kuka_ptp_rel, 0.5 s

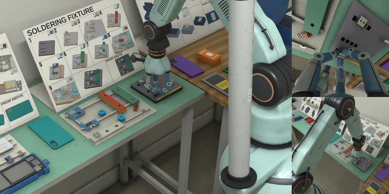R joints 2 34 112 -4 27 94, 441 -25 837, 0 -4 -100, -4 -100 4, 11, tips 0 -10 145, 14 7 146, -12 7 146. Torso joints 280. Base. Camera -574 972 1841, 59 -55 -59, -68 -74 1

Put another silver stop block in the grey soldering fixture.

PTP_REL {A1 0.03, A2 0.31, A3 0.01, A4 0.00, A5 -0.41, A6 -1.94}
GRIP(0.0)
